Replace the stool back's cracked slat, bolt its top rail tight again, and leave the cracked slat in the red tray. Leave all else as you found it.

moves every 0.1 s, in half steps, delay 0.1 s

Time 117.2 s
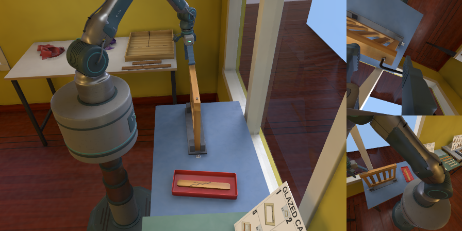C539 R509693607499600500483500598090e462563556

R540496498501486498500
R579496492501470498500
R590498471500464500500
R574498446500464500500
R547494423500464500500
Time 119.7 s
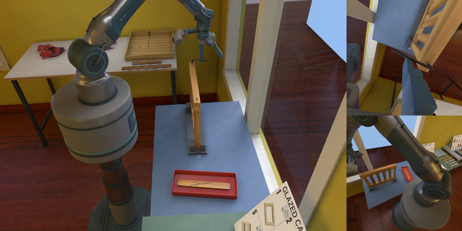C539 R530693596499600500401499487090e472567549

R437498434498468499500
R415498463498476499500
R407496489
R410498522499496502500
R424498550
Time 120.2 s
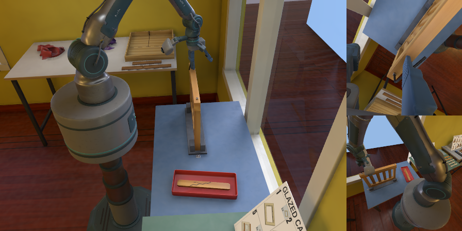C539 R513693582501600501407501463090e465555543

R448498574499500502500
R475496585
R502498577
R520498563
R526496542
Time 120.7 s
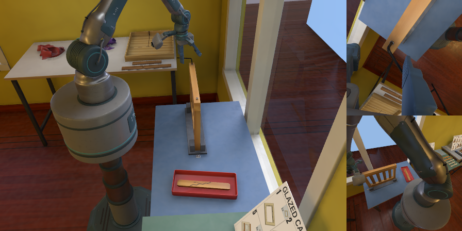C539 R503693601500600499407500463090e459558553

R523492525501500498460
R510470507498498496460
R500448493495496494460
R503450470490498493460
R515470448486500495460
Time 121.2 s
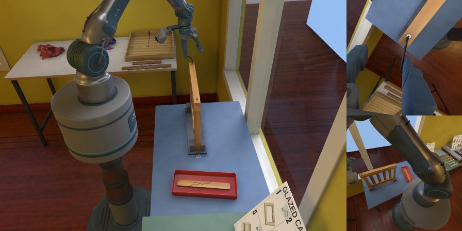C539 R507688607502600497408501461066e458559555

R520486447487502497500
R517494458488504499500
R508496476
R500498490
R498496496498500499500
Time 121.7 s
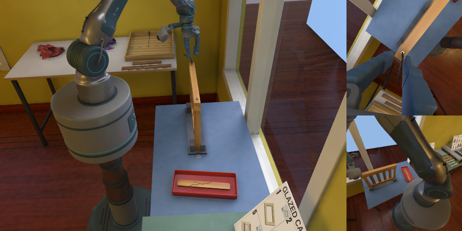C539 R512684596505599488407500463026e459557552

hold
hold
R497518498504492495500
R498538499507486490500
R498540499506488492500
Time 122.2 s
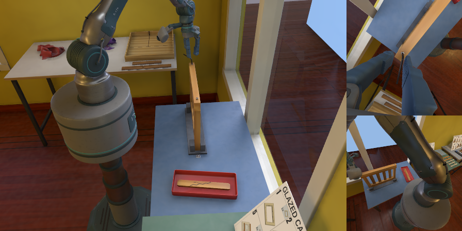C539 R512685596507599488408501461026e459557552

R501528498
R503514500
R504502501
hold
hold
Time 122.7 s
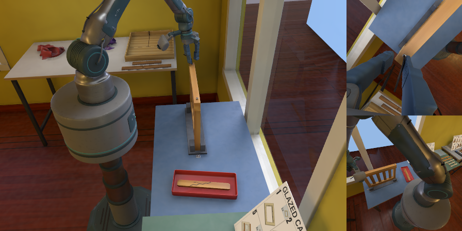C539 R513692597510599491410505456026e460560553

R498498499500500500474
hold
hold
hold
hold
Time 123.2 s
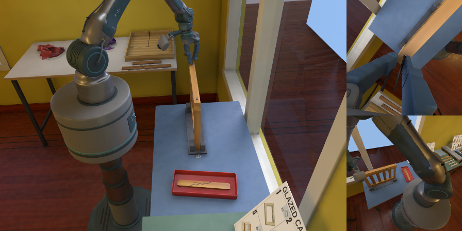C539 R513693597510599491410505456006e460560554

R500496497
hold
hold
R501496498513518510500
R504494498521542519500
R505496496517568513500
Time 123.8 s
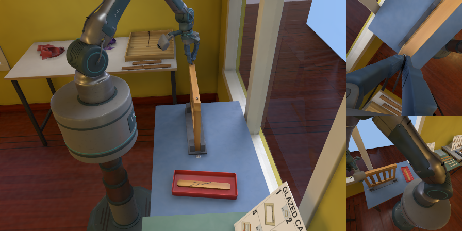C539 R513692597507600494408504461004e462560552

R508498496506588502500
R505498496500598497500
R506498495500598500500
R505498494502598501500
R505498491501598498500
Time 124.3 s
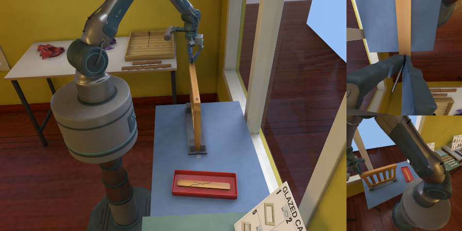C539 R515692597500600499408500539004e465561550

R503498490501598498500
R502498491500598500500
R500498490500598500500
R499498489500596500500
R499498489500598500500
